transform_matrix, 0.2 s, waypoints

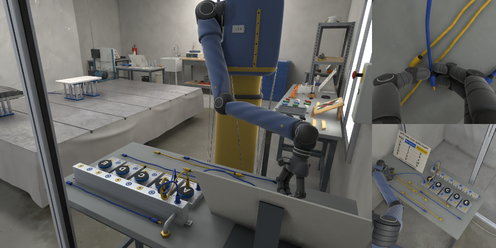R 790 160 10, 17 -17 -97, -95 -28 -11, 7, tips 0 -19 158, 15 6 161, -15 15 160. Base. Camera 1641 -108 605, -93 -15 -34, -16 99 0
matrix: 0.248 -0.954 0.165 0.790 -0.945 -0.276 -0.174 0.160 0.211 -0.113 -0.971 0.010; gripper: 0.007; thumb: 0.000 -0.019 0.158; index: 0.015 0.006 0.161; middle: -0.015 0.015 0.160
base: 0.000 0.000 0.000

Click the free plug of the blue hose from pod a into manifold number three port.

gripper: 0.000; thumb: 0.000 -0.013 0.156; index: 0.015 0.004 0.158; middle: -0.015 0.011 0.158
